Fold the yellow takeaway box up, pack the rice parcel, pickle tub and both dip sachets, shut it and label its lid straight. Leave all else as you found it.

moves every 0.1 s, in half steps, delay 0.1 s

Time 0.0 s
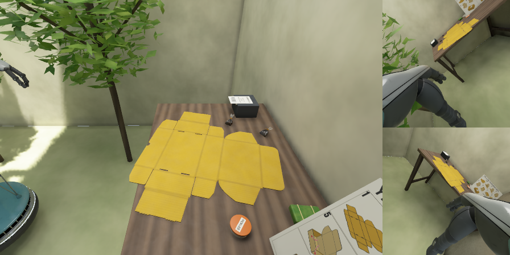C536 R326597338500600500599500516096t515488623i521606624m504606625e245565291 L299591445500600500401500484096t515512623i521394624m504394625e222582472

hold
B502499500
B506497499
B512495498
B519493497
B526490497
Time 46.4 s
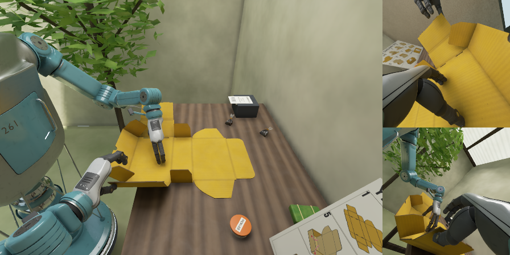C536 R449601340518576563520435573053t515512625i521580626m504581626e381595253 L466635390502600498466502594093t515507625i521399625m504400625e401606449

R501466592t500503500 Lm500506502
R500480597 Lt502495501
R498492591
R498504538 Lm500505502
R498514473t500502499 Lt502496501
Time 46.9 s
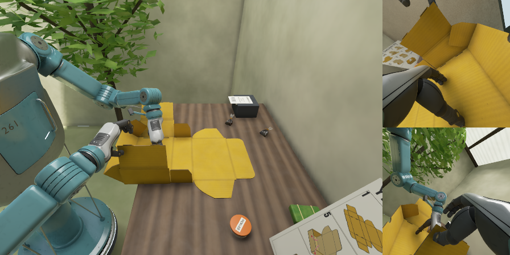C536 R448595361518576563520434573051t515514625i521580626m504581626e392597262 L466635390502600498466502594093t515507624i521399625m504399625e401606449

R496520431
R493524419
R476530425
R463534442498498501500i500497500m500497500
R490516485484492498500t500500501i500492500m500492500 Lm501504502
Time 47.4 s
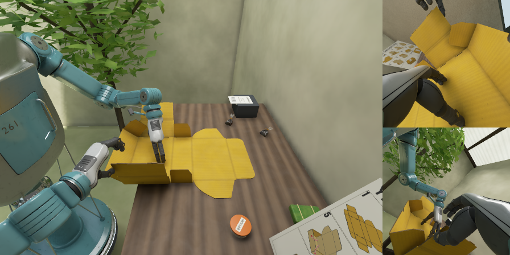C536 R444601344518575563520434573050t515515624i521580626m504581626e381595253 L466635390502600498466502594093t515507624i521399625m504400625e401606449

R532490526468488496500t500499501i500487500m500488500
R571480547457488494500t501507500i500496499m500498499
R591484549453488491500t500502500i500498500m500499500
R602502538456492488500t500506500i500497500m500496500
R607520524462496485500t500504500m500495500 Lm500503501
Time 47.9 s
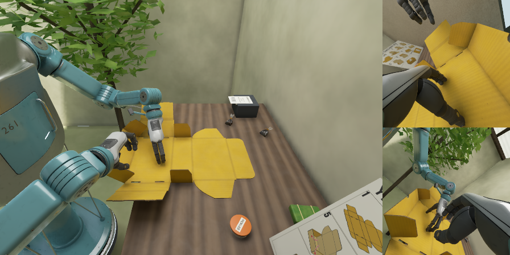C536 R460600351519592534507464593038t515518624i521571626m504572625e405587264 L466635390502600498466502594093t515507624i521399625m504400625e401606449

R606532517464498486500t500505500m500495500
R606538515464496486500t500505500
R599552520464492491500t500505500
R586562521465488499500t500507499i499495499m500497499
R554546515477490501500t501515496i499490497m500495498 Lt502495501
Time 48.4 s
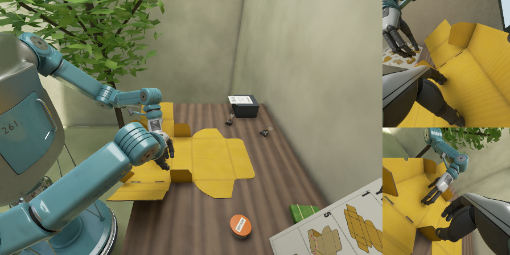C536 R486612354524597504499496600026t515526624i521567626m504567625e422578286 L466636390502600499466502594093t515507624i521399625m504399625e401606449

R522520506t500501500i500501500m500501500
Rt500497501m500502501 Lm500503502
R502504499500500500500
Rt500496501
R504506500 Lt502494501
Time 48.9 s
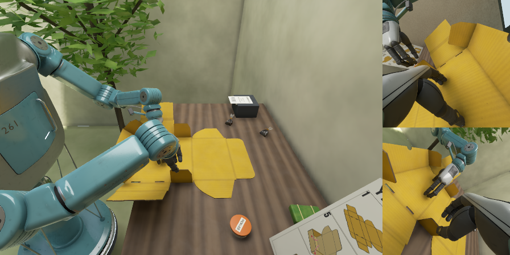C536 R488614355524597501497500600025t515527624i521567625m504567625e424577290 L466635390502600499466502594093t515506624i521399625m504399625e401606449

R509520501 Lm501503502
R514538503 Lt503494502
R516550502 Lt503493502
R516550502
R510532503
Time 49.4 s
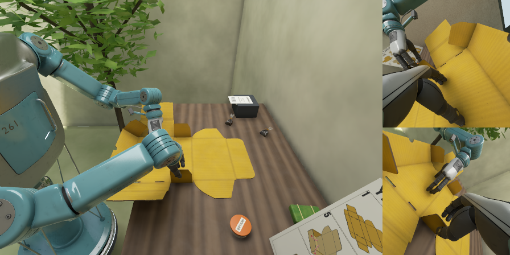C536 R491622355524597501497500600026t515526624i521567625m504567625e424579293 L466635390502600499466502594092t515506625i521399625m505399625e401606449

Lm500503502
Lt502494501
Rt500503500i500497500m500497500 Lm500503502
R504504498t500506500i500495500m500495500 Lt502495501
Ri500494500m500494500
Rt500505500i500494500m500494500
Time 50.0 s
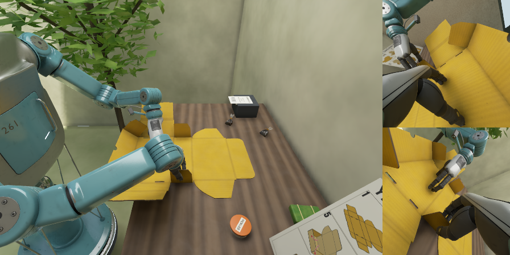C536 R491625355524597501497500600019t515530625i521564626m504564626e424580294 L466635390502600499466502594092t515506625i521399625m504399625e401606449

R503502501t500505500i500494500m500494500
Rt500504500i500494500m500494500
Rt500505500i500494500m500494500
Rt500505500i500494500m500494500
Rt500505500i500494500m500495500
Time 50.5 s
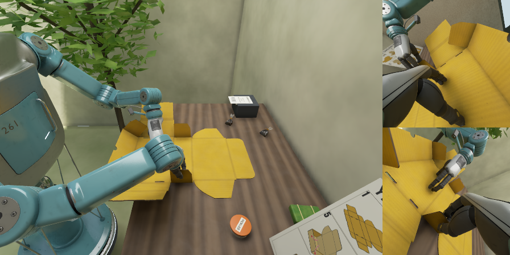C536 R491625355524597501497500600003t515536625i521555626m504555626e424580294 L466635390502600499466502594092t515506625i521399625m504399625e401606449

hold
Rt500506498i499495498m500498498
Rt501513495i499492496m500496497
R502502499t502518492i499490494m500495496 Lm499502501
R492494501501500491500i499490495e493502473
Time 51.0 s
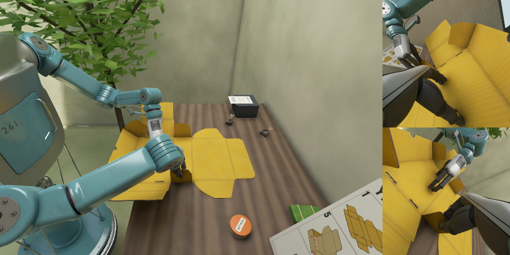C536 R491625355524597501497500600000t515539625i521552626m504552625e424580294 L466635390502600499466502594092t515506625i521399625m504399625e401606449

R479484502501500480500t501517493i499488495m501493497
R470482501501500480500 Lt502494501m500502502
R467484503501500487500
R465488504501500493500
R465492504 Lt502493502m498502502
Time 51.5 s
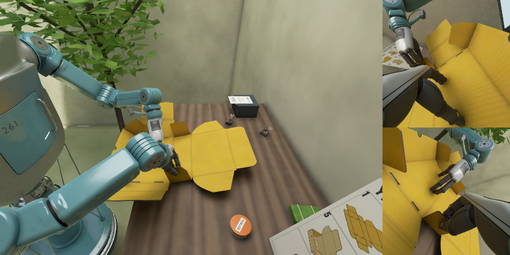C536 R485622355537593501497500600000t515539624i522552625m505552625e419583283 L466635390502600499467502594093t515506624i521399625m506399625e401606449

R465498504
R463504504 Lm497502502
R462512502 Lt502494501
R464518502t504518494m500495498 Lm496502502
R466524501 Lt502495501
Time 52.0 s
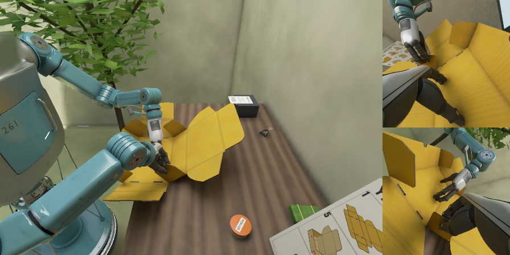C536 R477622356539592502497500600000t513539624i522551625m505551625e415586278 L466635390502600498467502594092t515506625i521399625m506399625e401606449

R468530500
R470536499
R476538499 Lt503495501
R484532498 Lm496502501
Rt506518493
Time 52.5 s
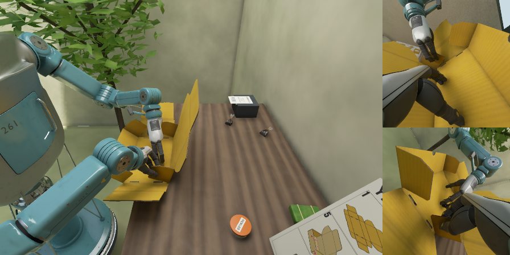C536 R469627356539592502497499600000t514539624i522552625m505551625e411589275 L465635390502600498467502594092t515506625i521399625m505399625e401606449

hold
hold
R499524498t506521491i498487494m500494497 Lt504495501
R497534497500502504500t506525489i498483493m500493497
R496540495t506526488i498483492m500492496
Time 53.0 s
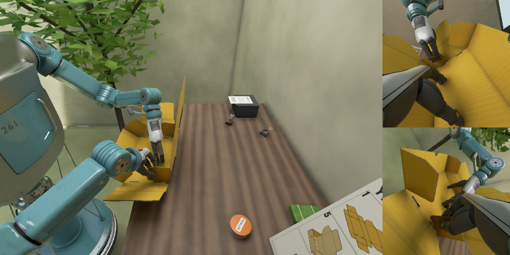C536 R468628356539592502497499600000t514539624i522552625m504551625e411589275 L465635390502600499468502595092t514506624i521399625m504399625e401606449

R500540494497504503500i499482492
R504532494 Lt505495501m497503502
Rt504524489 Lt505496501
hold
Lt505496501
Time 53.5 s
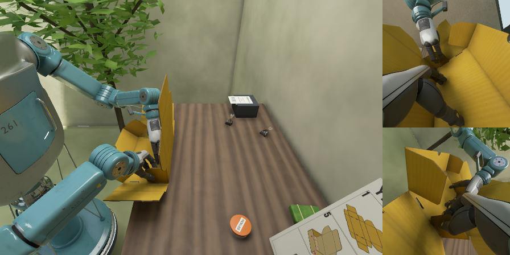C536 R467630356539592502499499600000t515540624i523552626m504551625e409591274 L465635390502600499468502595092t514506624i521399625m504399625e401606449

L498526505t503494502i500503500m499504501
L491492506500500504500t501495500i500505500m500506500
L479454502492504501500t501497500m500505500
L458432493474516495500m501504500
L432440487463526494500t500494501i500506501m501502500e454524521
L419456481460528492500t500501500i500500501m500501500
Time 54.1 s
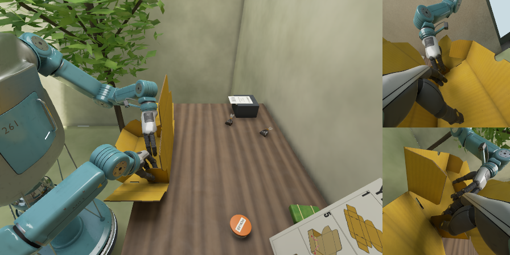C536 R467630356539592502499499600000t515540624i523552626m504551625e409591274 L458626389503599487476514596083t515502625i521404625m504404625e399607452

L412466475465524493500t500501500i500499500
L407480469477514496500
L404496466
L401504463498502501500
L405510463
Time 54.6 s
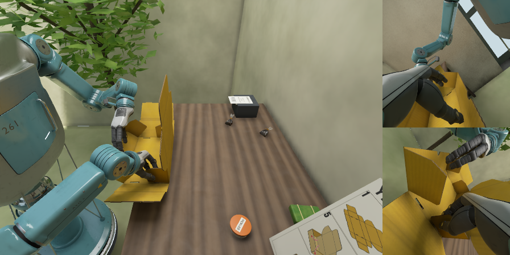C536 R467630356539592502499499600000t515540624i523552626m504551625e409591274 L430620380504594466491534594083t515502625i521404625m504405625e379616456

R500530494 L424526468e439520493
L447546476e440518490
L476562484
L496572491
L509570494
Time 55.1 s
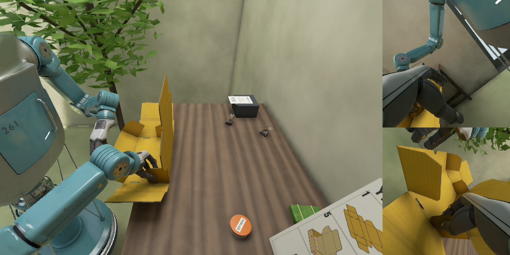C536 R467630356539592502499499600000t515540624i523552626m504551625e409591274 L418630374504594466491534593083t515502625i521404625m504405625e367619454

L513558495
L520518496
L528478499
L535460501m499500500
L538460502
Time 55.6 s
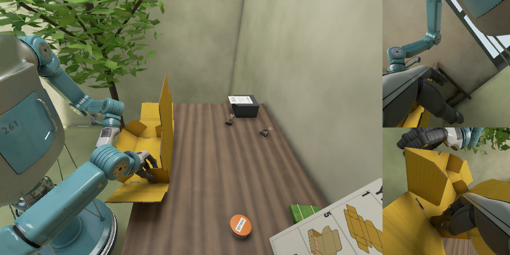C536 R467630356539592502499499600000t514540624i523552626m504551625e409591274 L422635373504594466491535593083t515502625i521404625m505404625e366620453

L541464501
L543468500
L548474500e543492483
L548480502
L532488500m499499500
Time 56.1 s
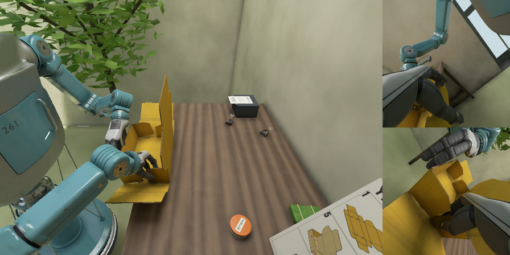C536 R468630356539592502499499600000t514540624i523552626m504551625e409591274 L434626374503594466491534594083t515502625i521404625m505405625e380617450

hold
L504500500m498498500
hold
R498530494497500503500
R502530495497500493500 L509500501
R504532494497498482500 L514500498m498498499
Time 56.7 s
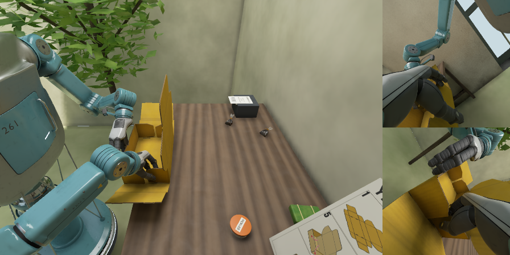C536 R468630356541591502499498600000t514540624i523552626m504551625e408592274 L435626373503594466491534594083t515502625i521404625m504405626e382617450

R509532494497498476500 L518502497500496500500
R510532494498500475500 L519502499m498497499
R511532495498500475500 L519502499
R511532495498498473500 L519500499
R513532495498498473500 L519500499498496501500
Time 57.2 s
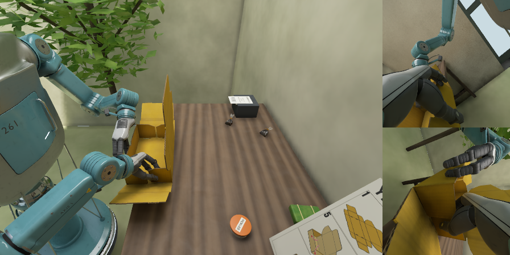C536 R470631356563578503498498600000t514540624i523552626m504552625e403596271 L439626373504594466490534594083t515502625i521404625m504404625e385616448

R511530495496500474500 L517500500m498498500
R509524494496500480500 L513500499
R504518494497500486500
R504514494497502488500 L504502500m498499500
R502510495497502488500
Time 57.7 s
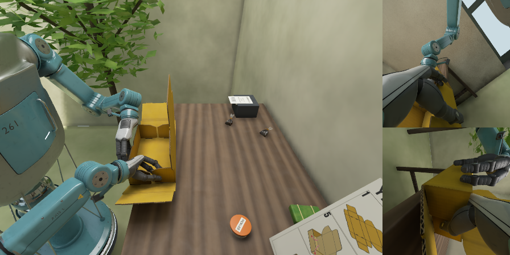C536 R472631356577564503496499600000t513540624i523552626m503552626e398600271 L441626373504594466490534593084t515502625i521404625m504403625e386616448

R500506496497500488500
R501504497499500487500 Lm498500500
hold
R499506498
Lm498500500
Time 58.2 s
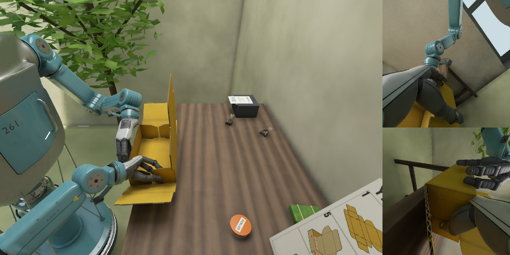C536 R472630355582558503497499600000t514539624i523551626m504552626e396602271 L441626373504594466490534593084t515502625i521404625m504403625e385616448

hold
Lm498501500
hold
L499498503
Rt503526489i496484492 L479488511500494500500
L460476523498488501500
L462462535494478500500m501500500
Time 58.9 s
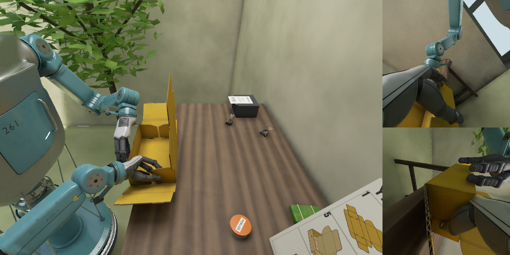C536 R472630355582558503497499600000t514539624i525551625m504551625e395602271 L439624374505594466487535593083t515502625i521404625m502404625e384616449

L481452542491470499500
Ri494487494 L493448546490466497500e453506521
L500450548490464497500m501500500e457506515
L515458552491466495500e467502514
L533464556491466495500
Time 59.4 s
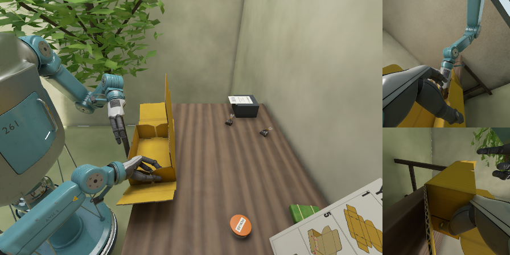C536 R472630356582557503497499600000t514538625i527549625m504551625e395602271 L436611386518591462462542582083t515502625i521404625m504404625e372618456

R501510497 L549470556491466493500
L556472559493466492500
L561474559493466492500
L563474559493464492500
L562474557493464492500e511504485
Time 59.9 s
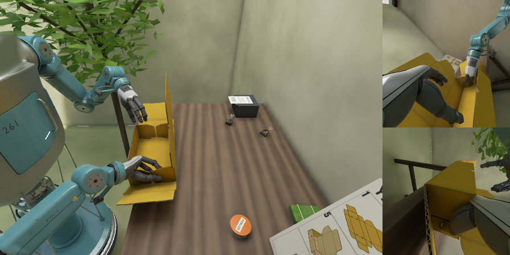C536 R472630356582557503497499600000t514538625i527549625m504551625e395602271 L452601403538585464440552561083t515502625i521404625m504404625e369617458

L563472554493466492500e518504482
L566476551493470494500e527500482
Rt503528487i493487493 L570482545495474493500e535498486
L573492531498484494500e543492489
L573500516499494498500e549486493
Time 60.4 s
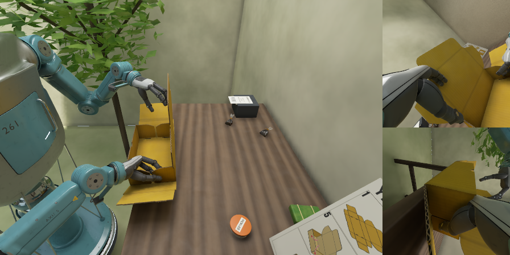C536 R472630356582557503497499600000t512539624i520550625m504552626e395602271 L471596416550581470430559542083t515502625i521404625m504404625e377617454

L573504509e552482494
L567506510
L542504507
L509500505
L463494515m499498500
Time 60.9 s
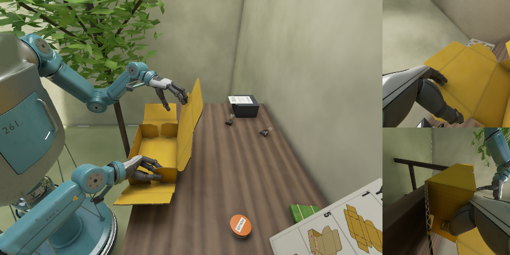C536 R472629356582557503497499600000t511539624i517551625m503552626e395602271 L483596418550581470431559541083t515502625i521404625m505405625e386614453

L428490531
L415494545501498502500m498499500
L419502556m499500500e423506533
L432516566502498504500e422502532
L443528577502496506500m501500500e425498533
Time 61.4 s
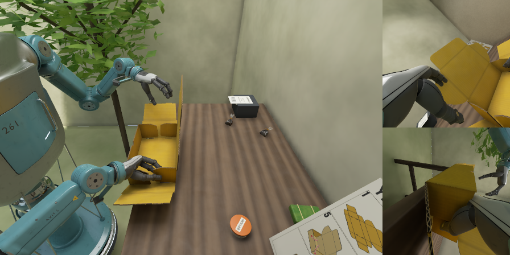C536 R472630356582557503497499600000t511539624i517551625m503552625e395602271 L464596431550581471429558540083t515502625i521404625m503404625e368615462

L449532581502496506500e428494529
L451530582502496506500e432492523
L451530582502496506500
L454536579503494503500
L464554564501494502500
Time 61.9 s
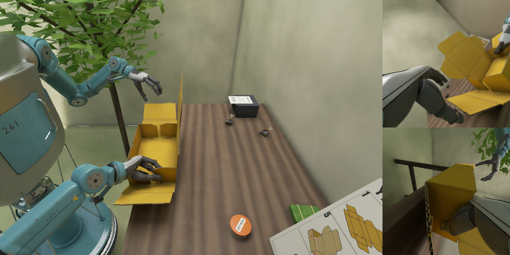C536 R472630356582558503497499600000t511539624i517551625m503552625e395602271 L451605453549584475426555538083t515502625i521404625m504404625e350613467

L473574545499494498500
L486590523498494494500
L496592506497494493500e475524443
Rt505527488i502484493m501492496 L499560498498496494500
hold
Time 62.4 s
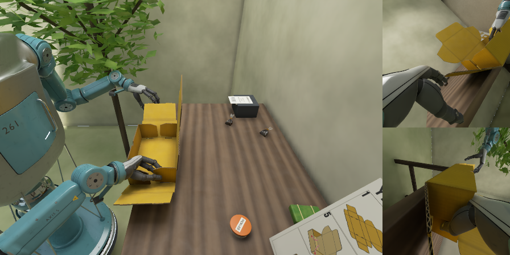C536 R472630356582558503497499600000t512539624i519551625m504552626e395602271 L447625459554581475426559533083t515502625i521404625m504404625e341617457

L500502500
Ri497488495
hold
L502498495500502500500
Ri499485493 L512484476499512498500
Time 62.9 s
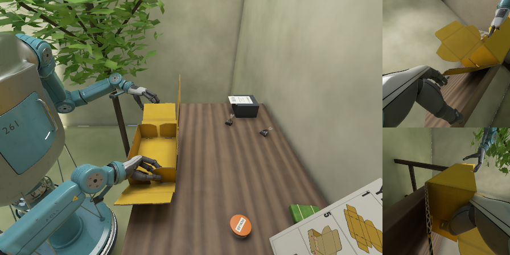C536 R472630356582557503497499600000t512540624i520552626m504552626e395602271 L447625459554581475427559534083t515502625i521404625m504404625e341617457

L521468457500524496500
L526458448500532494500
L529456449500536494500
L531458449500538494500
L533460448499538492500
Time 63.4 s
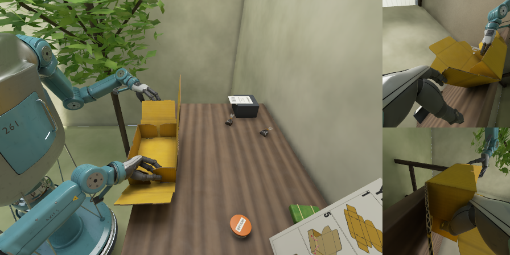C536 R472630356582557503497499600000t512540624i519552625m504552626e395602271 L454615445548578461442562553083t515502625i521404625m504404625e354615464

L533468448499536492500
L534474445500536494500
L535482443500538494500
L534488441501536493500
L529494445504532494500
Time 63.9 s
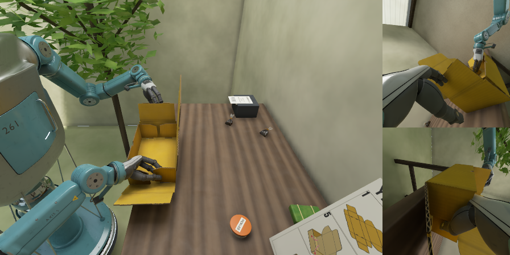C536 R472630356582557503497499600000t512540624i519552625m504552626e395602271 L462608430537575446468565568083t515502625i521405626m504404625e374612466

Rt503526488i500484493 L525500449504528494500i500499500
L524508452504528494500
Ri499485494 L524516453506528493500
Ri497489496 L526524457506528493500i500498499
Ri497488495 L525530462506528493500i500497499
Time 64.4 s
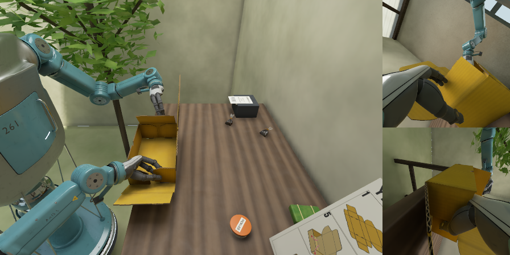C536 R472630356582557503497499600000t512540624i519552626m504552626e395602271 L469611417526576440491563577083t515502625i521405626m504404625e390608462

Ri500483493 L523536467508528493500
Ri499484493 L521540472512524493500t500499500i500501500m500503500
Ri498486494m501492496 L511534478522512495500i500504501m500501500
Ri496489495m501493496 L498524484531498496500t500493501i500508501m500503500
Ri499485493 L496516491531492496500t500483501i500514501m500506500
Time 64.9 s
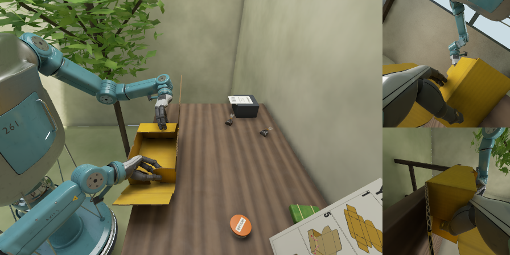C536 R472630356582557503497499600000t512540624i520552626m504552626e395602271 L472619411521582446507554584081t515501625i521405625m504405625e399604457

L498512494524494497500t501472499i500520500m500510500
Ri500483492m500492495 L500512496521494498500t501473497i500519499m500510499
Ri502481491 L500512494521494498500t501484498i500512499
L500512494523494497500t501489497i500510498m500508499
Rt503526488i500484493m501493497 L498514494523494497500t501494499i500506499m500505500
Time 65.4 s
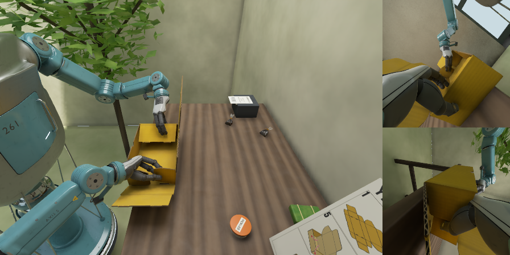C536 R472630355582557503497499600000t512540624i521552626m503552625e395602271 L472623410526592470503531595048t515482625i521422625m504418624e396604460

L498518496523494497500t501499500i500501500m500500501
Ri497488495 L499522498519494499500t501500501i500499501m500497500
Ri493494498m501495498 L500522500514496498500t501501501i500497501m500496500
L500518504512496497500t500499501i500500501m500499500
Ri497486494m501493496 L500516504512496497500t500499500i500501500m500499500
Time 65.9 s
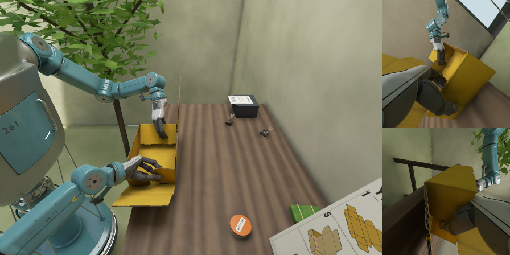C536 R472630355582557503497499600000t513542623i522555627m503553626e395602271 L471627411530594486499515599048t515482625i521421626m504417625e396605461

Rt502524489i498481492 L500516504510498498500t500498500i500503500m500502500
L500514504510498498500i500504500m500504500
Ri496484493 L500512506508496499500t500500499i500501500m500502501
Rt501525488i495487494 L500512506507496497500t500501499m500504501
L500510506507498497500t500499499m500504500
